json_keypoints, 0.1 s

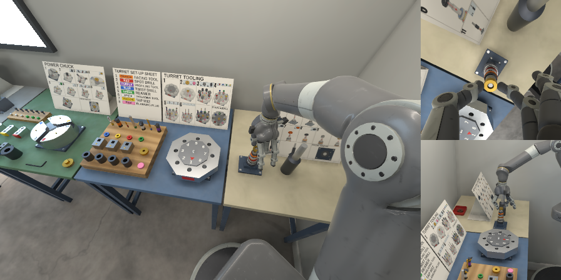R 448 378 1024, 0 0 -100, -46 -89 0, 27, tips 0 -27 175, 30 94 176, 0 23 178, -30 95 176. Base. Head 46 52. Camera -8 210 1637, 43 44 -79, 72 -70 0
{"arm": {"points": [448.1, 377.4, 1144.5, 458.5, 398.7, 1024.6, 437.2, 357.1, 1024.4], "thumb": [0.0, -26.7, 175.5], "index": [30.3, 94.3, 176.3], "middle": [0.0, 23.4, 178.3], "ring": [-30.3, 95.1, 176.3]}, "base": [0.0, 0.0, 0.000], "head": [0.801, 0.908]}

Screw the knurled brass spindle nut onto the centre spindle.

{"arm": {"points": [448.2, 377.7, 1143.3, 455.2, 403.4, 1023.4, 440.6, 352.8, 1023.3], "thumb": [0.0, -30.7, 175.5], "index": [30.3, 94.7, 176.7], "middle": [0.0, 26.4, 178.3], "ring": [-30.3, 95.6, 176.3]}}
